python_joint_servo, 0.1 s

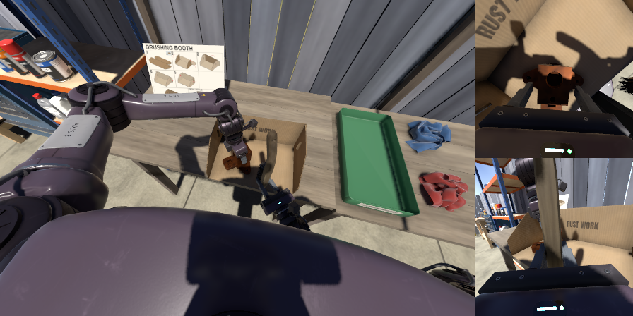R joints 12 50 -92 108 54 11 -148, 367 -41 102, 79 61 0, 61 -79 0, 29. L joints 77 31 -97 94 -67 -13 96, 483 74 79, 10 -14 -98, -80 -60 0, 84. Torso joints 823. Base. Camera 120 12 677, 49 9 -87, 19 -98 0
right.servo_j([0.209, 0.868, -1.606, 1.893, 0.936, 0.193, -2.591])
right.gripper.move(0.029)
left.servo_j([1.347, 0.550, -1.686, 1.644, -1.172, -0.229, 1.684])
left.gripper.move(0.084)
torso.move(0.823)
base.move(0.000, 0.000, 0.000)

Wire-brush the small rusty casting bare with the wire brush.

right.servo_j([0.208, 0.868, -1.607, 1.892, 0.937, 0.195, -2.592])
right.gripper.move(0.000)
left.servo_j([1.326, 0.542, -1.696, 1.623, -1.150, -0.243, 1.671])
left.gripper.move(0.044)
